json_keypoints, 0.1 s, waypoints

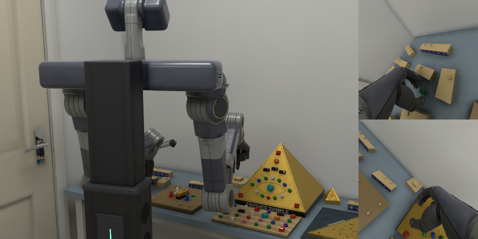R 442 -227 931, 0 0 -100, 100 0 0, 40, tips 15 19 125, 23 74 125, 7 74 125, -10 40 66, -21 39 60. L 485 161 836, 0 0 -100, -70 -72 0, 26, tips 14 -27 124, 24 -67 125, 6 -68 125, -10 -40 66, -21 -39 60. Base. Camera -1164 -520 1423, 94 30 -18, 30 -95 -2
{"right": {"points": [441.6, -227.7, 1050.9, 411.5, -227.2, 930.9, 471.6, -227.2, 930.9], "thumb": [15.3, 19.1, 124.8], "index": [23.5, 74.1, 125.1], "middle": [6.8, 74.1, 125.5], "ring": [-9.8, 40.2, 65.9], "little": [-21.0, 38.9, 59.5]}, "left": {"points": [485.2, 160.7, 955.6, 468.7, 144.2, 835.7, 500.7, 177.1, 835.6], "thumb": [14.5, -26.5, 124.2], "index": [23.6, -67.2, 125.3], "middle": [6.3, -67.6, 125.2], "ring": [-9.7, -40.2, 66.0], "little": [-21.0, -38.7, 59.6]}, "base": [0.0, 0.0, 0.000]}

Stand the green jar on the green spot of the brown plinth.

{"right": {"points": [441.5, -227.7, 1051.5, 411.1, -227.4, 931.5, 472.0, -226.8, 931.6], "thumb": [15.1, 18.8, 124.8], "index": [23.5, 74.2, 125.1], "middle": [6.9, 74.0, 125.5], "little": [-21.6, 39.0, 59.0]}, "left": {"points": [483.9, 161.2, 941.0, 468.3, 145.0, 821.0, 500.4, 177.3, 821.1], "thumb": [14.6, -26.4, 124.2], "middle": [6.3, -67.2, 125.1], "ring": [-9.8, -41.1, 65.3], "little": [-20.7, -38.7, 59.6]}, "base": [-0.4, -0.1, 0.000]}
